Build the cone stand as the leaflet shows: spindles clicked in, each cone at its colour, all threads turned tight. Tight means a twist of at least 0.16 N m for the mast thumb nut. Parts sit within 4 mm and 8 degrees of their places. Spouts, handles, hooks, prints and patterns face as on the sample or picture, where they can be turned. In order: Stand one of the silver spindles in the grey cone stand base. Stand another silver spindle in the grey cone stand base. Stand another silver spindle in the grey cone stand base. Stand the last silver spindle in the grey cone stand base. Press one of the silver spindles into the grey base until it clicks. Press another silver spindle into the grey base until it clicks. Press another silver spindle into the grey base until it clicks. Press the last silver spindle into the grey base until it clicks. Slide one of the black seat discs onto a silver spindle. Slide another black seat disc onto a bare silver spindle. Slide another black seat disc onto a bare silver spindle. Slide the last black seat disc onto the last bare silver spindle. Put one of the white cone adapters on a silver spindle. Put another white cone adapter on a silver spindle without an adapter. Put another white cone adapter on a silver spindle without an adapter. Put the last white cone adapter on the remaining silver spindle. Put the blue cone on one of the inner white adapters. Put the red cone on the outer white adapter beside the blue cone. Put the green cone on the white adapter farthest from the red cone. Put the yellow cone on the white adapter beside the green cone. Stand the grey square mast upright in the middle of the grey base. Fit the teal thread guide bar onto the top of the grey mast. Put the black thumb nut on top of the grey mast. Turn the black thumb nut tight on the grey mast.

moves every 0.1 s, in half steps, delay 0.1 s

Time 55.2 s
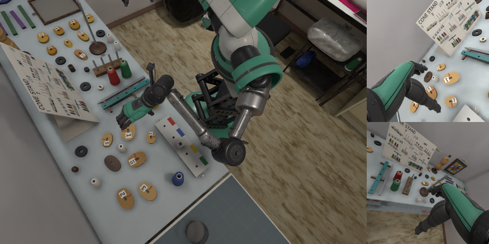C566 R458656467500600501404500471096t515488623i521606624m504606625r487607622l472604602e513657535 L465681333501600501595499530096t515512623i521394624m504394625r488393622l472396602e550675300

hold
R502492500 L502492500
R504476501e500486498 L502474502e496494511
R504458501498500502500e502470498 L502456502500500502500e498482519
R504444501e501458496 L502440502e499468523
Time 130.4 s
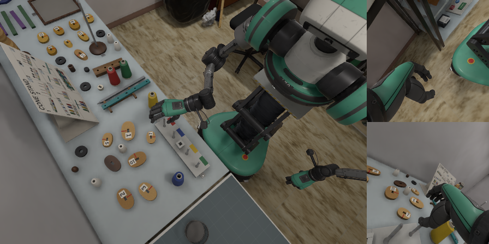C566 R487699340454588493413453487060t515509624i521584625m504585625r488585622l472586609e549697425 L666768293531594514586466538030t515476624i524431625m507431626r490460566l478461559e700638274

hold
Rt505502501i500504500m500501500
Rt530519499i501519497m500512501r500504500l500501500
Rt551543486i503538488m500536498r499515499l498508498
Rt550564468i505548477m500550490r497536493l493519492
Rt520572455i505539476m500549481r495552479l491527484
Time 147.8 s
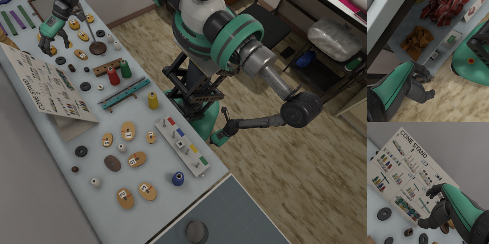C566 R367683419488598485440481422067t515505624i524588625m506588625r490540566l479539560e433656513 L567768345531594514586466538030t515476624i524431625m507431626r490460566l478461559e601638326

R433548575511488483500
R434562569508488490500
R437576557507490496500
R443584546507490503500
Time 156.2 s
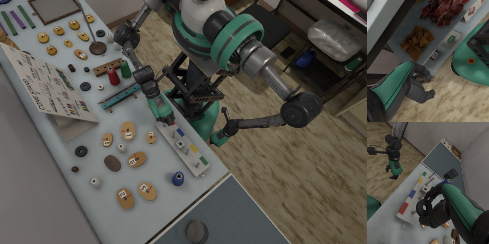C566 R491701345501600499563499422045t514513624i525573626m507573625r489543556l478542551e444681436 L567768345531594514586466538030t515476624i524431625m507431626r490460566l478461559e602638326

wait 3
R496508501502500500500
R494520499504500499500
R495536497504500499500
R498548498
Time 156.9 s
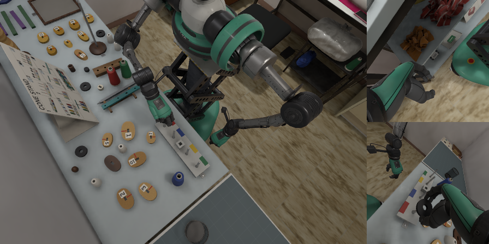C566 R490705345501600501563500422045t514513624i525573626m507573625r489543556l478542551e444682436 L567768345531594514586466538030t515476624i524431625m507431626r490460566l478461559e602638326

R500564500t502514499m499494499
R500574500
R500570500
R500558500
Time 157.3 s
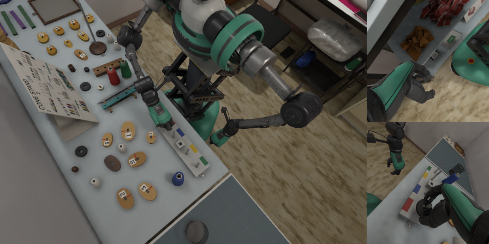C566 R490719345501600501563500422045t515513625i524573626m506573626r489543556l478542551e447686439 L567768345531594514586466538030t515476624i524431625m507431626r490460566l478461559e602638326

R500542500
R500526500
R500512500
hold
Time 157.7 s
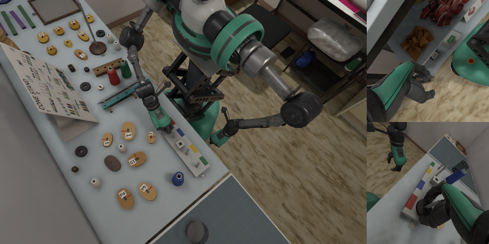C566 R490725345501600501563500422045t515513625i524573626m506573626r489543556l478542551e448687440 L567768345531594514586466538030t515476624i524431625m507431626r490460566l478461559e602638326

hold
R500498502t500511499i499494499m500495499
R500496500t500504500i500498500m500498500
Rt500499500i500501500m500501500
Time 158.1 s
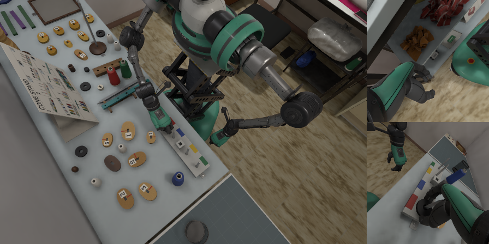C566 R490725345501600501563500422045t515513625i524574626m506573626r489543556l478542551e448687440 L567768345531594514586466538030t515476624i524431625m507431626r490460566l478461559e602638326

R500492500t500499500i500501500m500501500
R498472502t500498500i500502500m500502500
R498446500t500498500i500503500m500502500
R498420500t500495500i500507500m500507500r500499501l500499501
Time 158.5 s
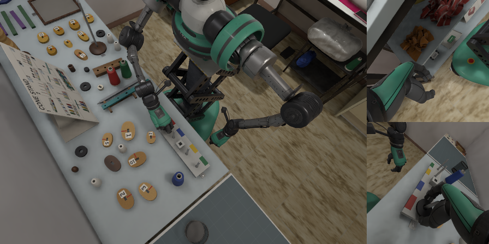C566 R490720345501600501563500422050t515510625i524576626m506575626r489543556l478542551e447686440 L567768345531594514586466538030t515476624i524431625m507431626r490460566l478461559e602638326

R495404505500504500500t500491500i500513500m500513500r500498504l500500503
R480404527499510496500t500494500i499510500r500499503l501498505
R460412550498516492500t500499499m500507499r500499507l501499503
R446426568495520487500l501498504
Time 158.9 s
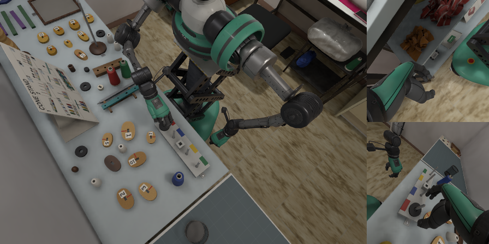C566 R487701350503600500558498418069t515504625i524588626m506588626r490541560l478540556e442682442 L568769345531594514586466538030t515476624i524431625m507431626r490460566l478461559e602638326

R438434578492520483500t500502500
R435444585491520478500r500500502l501499503
R434450587490518474500r500500502
R435458591489518470500
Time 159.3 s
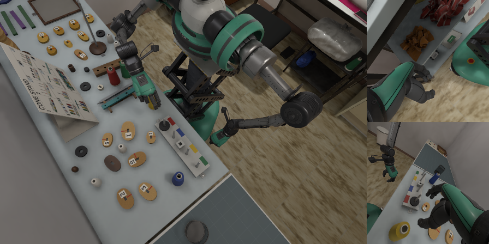C566 R474689365517598491545484412067t515506625i524588626m506588625r490540565l479539559e435684462 L567768345531594514586466538030t515476624i524431625m507431626r490460566l478461559e602638326

R433464593490516467500
R434472597490516467500
R435480599493516469500
R437490603496516472500
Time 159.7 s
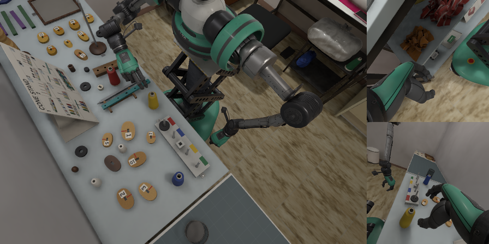C566 R462682384536591481529470409067t515506625i524588626m506588625r490540566l479539559e437684489 L567768345531594514586466538030t515476624i524431625m507431626r490460566l478461559e602638326

R442498604496516474500
R444508605499516478500
R446516605502516481500
R450524604505516487500
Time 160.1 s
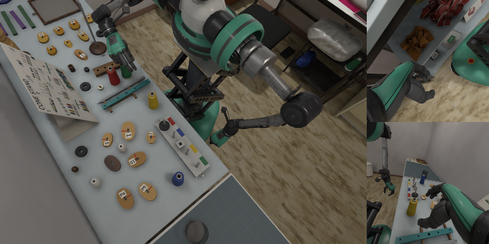C566 R451682405547585475514465407067t515506625i524588626m506588625r490540566l479539559e446676514 L567768345531594514586466538030t515476624i524431625m507431626r490460566l478461559e602638326

R454532603508516492500
R456538602512516497500
R455542601515518501500
R455546599516518507500
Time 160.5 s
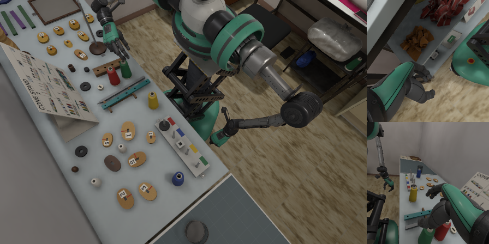C566 R442689425546585475502471404067t515506625i524588626m506588625r490540566l479539559e462675527 L567768345531594514586466538030t515476624i524431625m507431626r490460566l478461559e602638326

R455548599519518510500
R454548597520518514500
R452548595520520516500
R450546594521520518500
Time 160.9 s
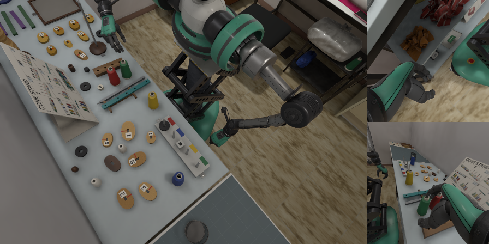C566 R432698444535591479491482402067t515506625i524588626m506588625r490540566l479539559e476676531 L567768345531594514586466538030t515476624i524431625m507431626r490460566l478461559e602638326

R447546592521520520500
R443542591519520522500
R439540590519522522500
R434538587517522521500
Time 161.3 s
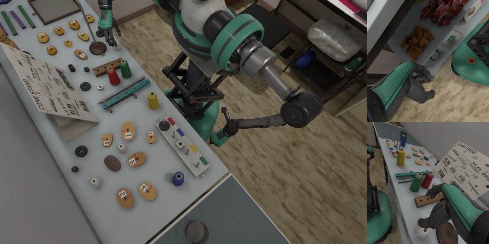C566 R420707462519597487478492403067t515506625i524588626m506588625r490540566l479539559e484676532 L567768345531594514586466538030t515476624i524431625m507431626r490460566l478461559e602638326

R431536584517520521500
R427532582515520519500e501494504
R424530581512520516500e493494504
R424530579509518512500e484498502
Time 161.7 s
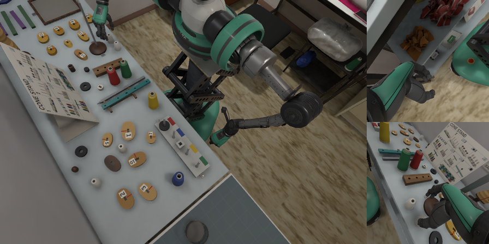C566 R405713479506600495465497406067t515506625i524588626m506588625r490540566l479539559e485675533 L567768345531594514586466538030t515476624i524431625m507431626r490460566l478461559e602638326

R424528573507516511500e477502497
R432528563506514509500e475500498
R444524550503512505500
R462524533503510503500
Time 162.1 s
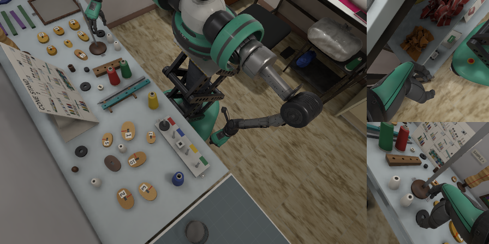C566 R391719492500600498456498410067t515506625i524588626m506588625r490540566l479539559e480675532 L567768345531594514586466538030t515476624i524431625m507431626r490460566l478461559e601638326

R476520520
R490514509
R497506503500502500500
R500502500
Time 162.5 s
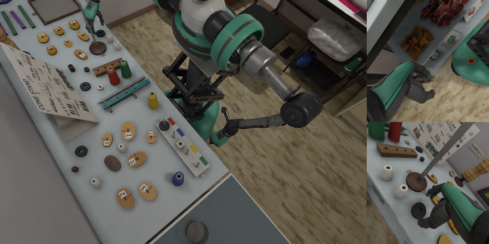C566 R387722494499600498454498411067t515506625i524588626m506588625r490540566l479539559e478676532 L567768345531594514586466538030t515476624i524431625m507431626r490460566l478461559e601638326

hold
hold
R503518503
R505534505
R505538505
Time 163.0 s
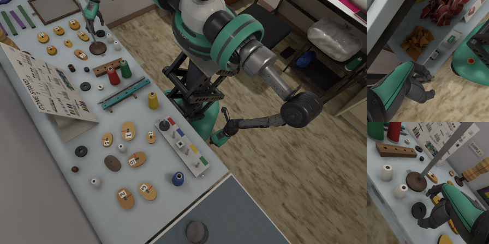C566 R388724495500600498453498412067t515506625i524588626m506588625r490540566l479539559e479677531 L567768345531594514586466538030t515476624i524431625m507431626r490460566l478461559e601638326

R502528502
R500522500
R500518500
R500512500
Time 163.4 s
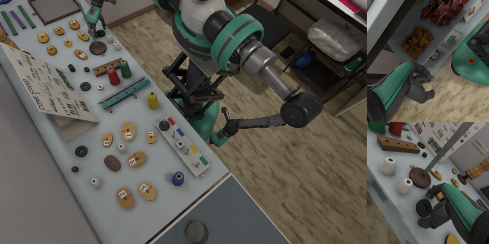C566 R388730495499600498453498412067t515506625i524588626m506588625r490540566l479539559e479678530 L567768345531594514586466538030t515476624i524431625m507431626r490460566l478461559e601638326

hold
hold
hold
R500502502t500504500i500497500m500495501
hold
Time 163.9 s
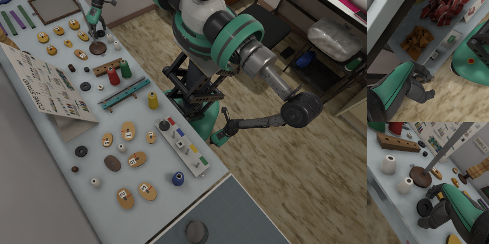C566 R388731495500600499453499412067t515505625i524588626m506588625r490540566l479539559e479678530 L568769345531594514586466538030t515476624i524431625m507431626r490460566l478461559e602638326

Rt500504500m500495500
Rt500504500i500497500m500495500
Rt500504500i500497500m500495500
Rt500504500i500496500m500495500
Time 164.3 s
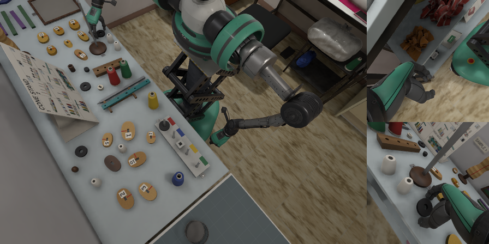C566 R388731495499600499453499412060t515508624i523584626m506582626r490540566l479539559e479678530 L568768345531594514586466538030t515476624i524431625m507431626r490460566l478461559e601638326

Rt500505500i500496500m500495500
Ri500496500m500495500
Rt500505500i500495500m500495500
Rt500505500i500495500m500495500
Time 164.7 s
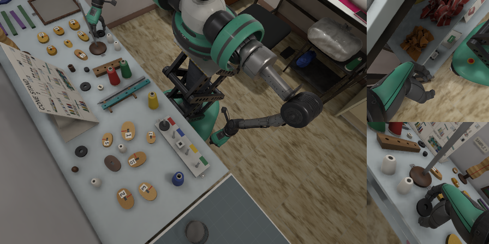C566 R388731495499600499453499412052t515510624i523579626m506576626r490540566l479539559e479678530 L568768345531594514586466538030t515476624i524431625m507431626r490460566l478461559e601638326

Rt500505500i500494500m500495500
Rt500505500i500494500m500494500
Rt500501500i500494500m501500500
R502490500498498500500t500504500i500498499m500498499
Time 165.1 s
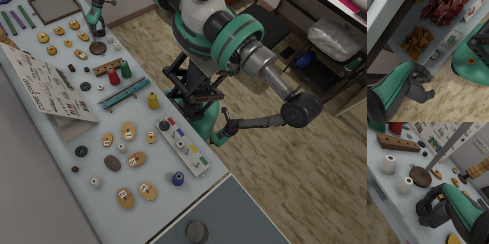C566 R388730495499600499453498412046t515511625i524573626m506572626r490540566l479539559e479678530 L568768345531594514586466538030t515476624i524431625m507431626r490460566l478461559e602638326

R504468499496498499500t500509500i500497499m500497499r500500499l500501499
R510446490493496497500t501515499i499495499m500494498r500500497l500500497
R523434476489492498500t501516498i499494499m500493498l501500497
R539430466485488497500i499492499m500492498r500500497l501501497
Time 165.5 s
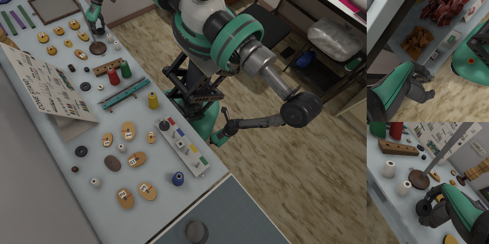C566 R389723494500600495455496411045t515512625i524573626m506572625r490540564l479539557e480677531 L567768345531594514586466538030t515476624i524431625m507431626r490460566l478461559e601638326

R554432467485490495500r500500497l501501497
R552436468486492493500e528494508
R541444464488496492500r500500497l500500498
R526454461490498492500
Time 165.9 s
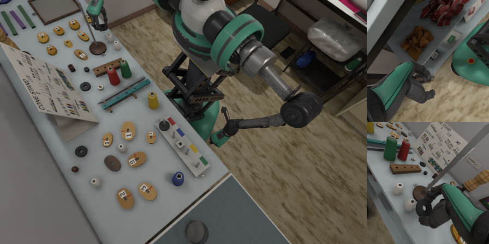C566 R399710486504599486461488409044t515512624i524572626m506571625r490540561l479540554e485677532 L568768345531594514586466538030t515476624i524431625m507431626r490460566l478461559e601638326

R516468463492498494500r500501497l500500498
R511480475
R506492488498498498500
Rr500501498l500501499
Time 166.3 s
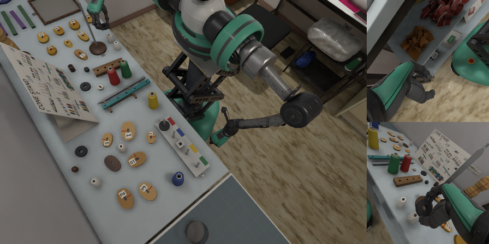C566 R403704480507598482461486409044t515512624i524572626m506571625r490541558l479540552e485677532 L567768345531594514586466538030t515476624i524431625m507431626r490460566l478461559e601638326

hold
hold
B500502500
Rr500501499l500501499 B498508500
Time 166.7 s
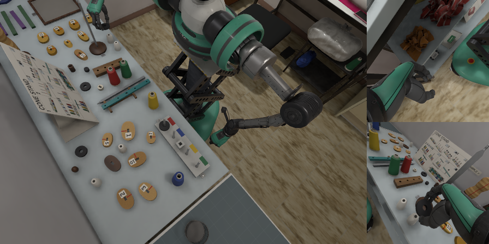C566 R403704480507598481462485409044t515512624i524572626m506571625r490542556l478541551e485677532 L568768345531594514586466538030t515476624i524431625m507431626r490460566l478461559e601638326

R500498498 B497518500
B495528500
B493536501
B491543501
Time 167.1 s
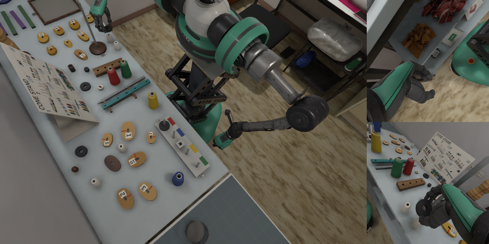C566 R410704473508598481462485409044t515512624i524572626m506571625r490543556l478542550e492677525 L575768338532594514586466538030t515476624i524431625m507431626r490460566l478461559e609638319

B491548501
B491551500
B490553500
B490553501
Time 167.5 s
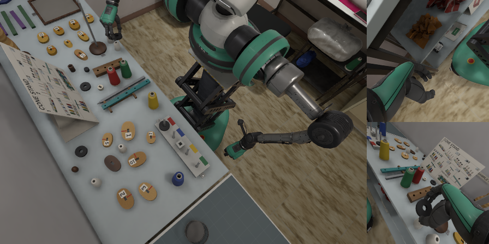C566 R426704460507598481462485409044t515512624i524572626m506571625r490543556l478542550e508677512 L591768325531594514586466538030t515476624i524431625m507431626r490460566l478461559e625638306

B490551501
B491546501
B492540500
B494533500
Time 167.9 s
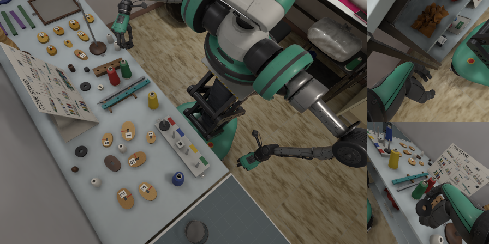C566 R441704446507598481462485409044t515512624i524572626m506571625r490543556l478542550e522677499 L606769312531594514586466538030t515476624i524431625m507431626r490460566l478461559e640638293

B496525500
B498515500
hold
hold
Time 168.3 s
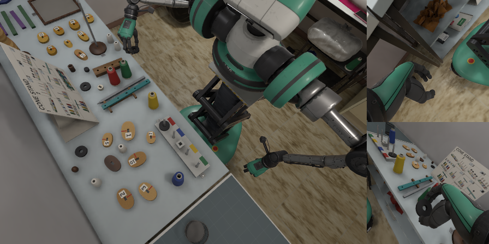C566 R447704441507598482462486409044t515512624i524572626m506571625r490543556l478542550e528677494 L612769307531594514586466538030t515476624i524431625m507431626r490460566l478461559e645638288

hold
hold
hold
R513496475
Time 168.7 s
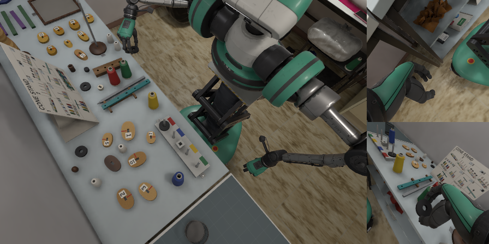C566 R446704442507598481462485409044t515512624i524572626m506571625r490543556l478542550e528677494 L611768308531594514586466538030t515476624i524431625m507431626r490460566l478461559e645638289

R524496451
R533494429
R536492416500498500500
R539490403
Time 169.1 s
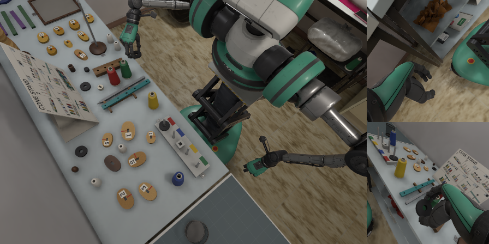C566 R452703429508598482463486408044t515512624i524572626m506571625r490543556l478542550e529678494 L611768308531594514586466538030t515476624i524431625m507431626r490460566l478461559e645638289

R537488395498498500500
R533486392496498499500e469498499
R528486391493496497500e452494499
R526486391491496498500
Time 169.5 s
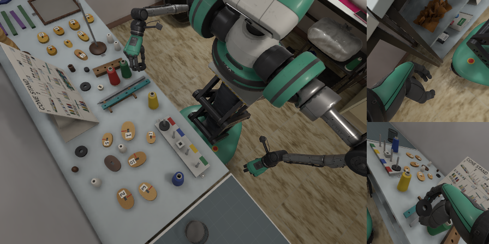C566 R459701408509598480464484408044t515512624i524572626m506571625r490543556l478542550e523677493 L611768308531594514586466538030t515476624i524431625m507431626r490460566l478461559e645638289

R526484391492496500500
R526482391494496499500
R526484389494496499500
R526484389
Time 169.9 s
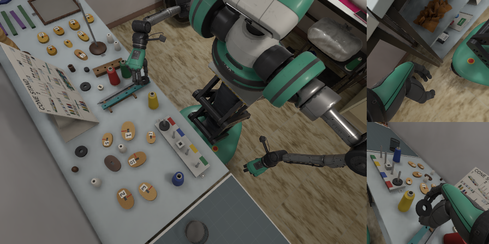C566 R465698385510597476467480408044t515512624i524572626m506571625r490543556l478542550e508675490 L611768308531594514586466538030t515476624i524431625m507431626r490460566l478461559e645638289

R530486390
R537486393t502515498i499492498
R542488396500500502500e426524420
R548490397503500503500e445556396
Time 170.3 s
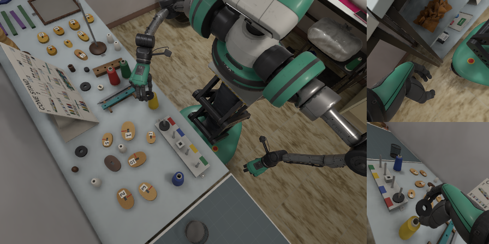C566 R472695364510596476468480407044t516512624i524572626m506571625r490543556l478542550e490674479 L611768308531594514586466538030t515476624i524431625m507431626r490460566l478461559e645638289

R556492397507500503500e461570376
R563494399509502504500
R570496404512502506500
R576498409512502508500
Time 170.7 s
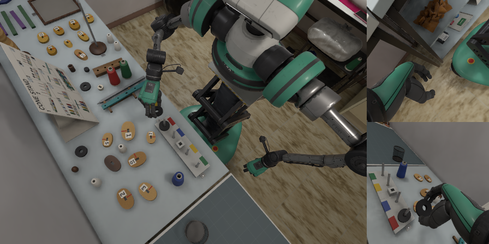C566 R485694344508598482467485407044t516512624i524572625m506571625r490543556l478542550e484687453 L611768308531594514586466538030t515476624i524431625m507431626r490460566l478461559e645638289

R578500412514504507500
R579502414514504507500
R582504418514504507500
R582508420512502506500
